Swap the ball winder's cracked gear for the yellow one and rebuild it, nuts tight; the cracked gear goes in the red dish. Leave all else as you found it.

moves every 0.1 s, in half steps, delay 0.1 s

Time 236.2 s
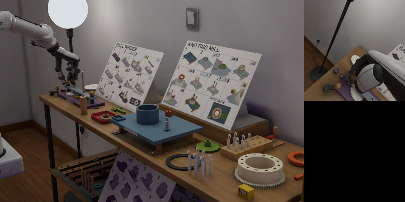C517 R387637801501600500568500574018t523546677i535583677m508587678r487561579l467560572e334547678

Rt501499499m500502499r499500500l501500500
Rt501498500i500502500m500502500
Rt500493500i500508500m500507500r499498503l502498503
Rt499494500i499510500m500507500r500495505l501499505
Rt498496500m500505500r500499507l501498506
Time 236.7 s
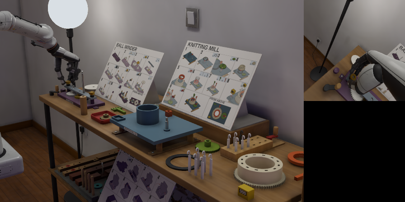C517 R386637801500600500568500573032t523540677i535591677m509594678r486559582l469558575e334547678

Ri499503501m500501500r500499505l502496505
R501490498500502500500m500499500r500500503l501497505
R503472497500506500500r500501505l501499505
R503458497500502500500i500499500m500499500r500501505
R497454497500494500500r500500503l501500503
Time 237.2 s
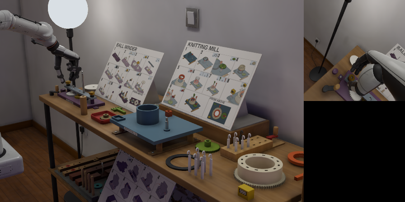C517 R387633801500600500569500572035t522539677i534594678m509595678r486559591l470556583e334547677

R489464497500486500500r500499502
R481484499501478502500r500499502
R477502498501472502500
R472510498500468500500
R470512498500464500500
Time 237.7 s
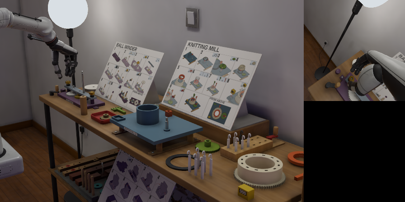C517 R382629801501600500552500585034t522539677i534594678m509594678r486557593l470555584e333546674

R470512498501464502500
R472512498501466504500
R470512498501466502500
R470512498501466502500
R470510498501466502500
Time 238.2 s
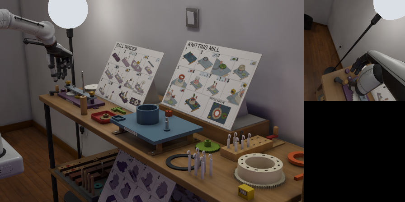C517 R373633801501600499521500598034t522539677i534594678m509594678r486557593l470555584e334546674

R473510500501464504500
R472512498501466504500
R475518499501470502500
R479528498501476502500
R485536498501482504500
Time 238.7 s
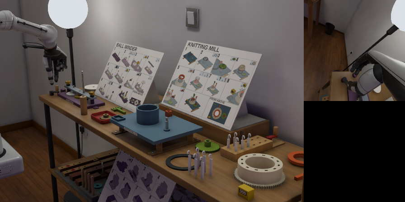C517 R366638801501600500491500600034t522539677i534594678m509594678r486557593l470555584e335547676

R493536496
R499530496501498502500
hold
R499502498500500500500
hold
